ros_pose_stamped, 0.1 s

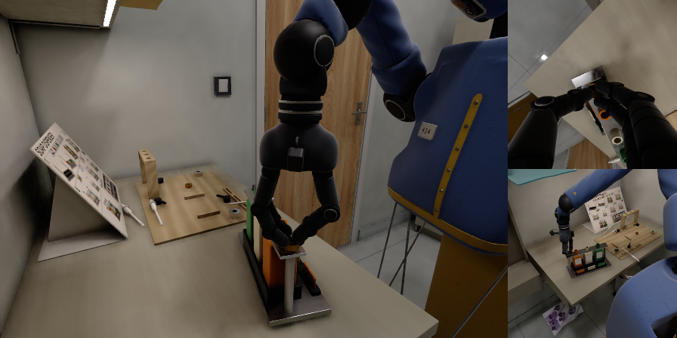R 625 232 169, 1 1 -100, 91 -42 0, 2, tips 0 -10 172, 15 14 176, -15 14 176. Base. Camera 752 592 401, -17 -93 -31, -98 18 0
pose: {position: {x: 0.6247, y: 0.2322, z: 0.1694}, orientation: {x: -0.843, y: -0.538, z: -0.006, w: 0.002}}
gripper: {position: 0.0016}
thumb: {thumb_x: 0.0000, thumb_y: -0.0101, thumb_z: 0.1722}
index: {index_x: 0.0152, index_y: 0.0144, index_z: 0.1765}
middle: {middle_x: -0.0152, middle_y: 0.0135, middle_z: 0.1759}
base: {forward: 0.0000, left: 0.0000, turn_left: 0.000}

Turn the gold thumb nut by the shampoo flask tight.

pose: {position: {x: 0.6248, y: 0.2332, z: 0.1658}, orientation: {x: -0.937, y: -0.349, z: -0.006, w: 0.001}}
gripper: {position: 0.0001}
thumb: {thumb_x: 0.0000, thumb_y: 0.0003, thumb_z: 0.1673}
index: {index_x: 0.0152, index_y: 0.0036, index_z: 0.1719}
middle: {middle_x: -0.0152, middle_y: 0.0023, middle_z: 0.1717}
base: {forward: 0.0000, left: -0.0001, turn_left: 0.000}
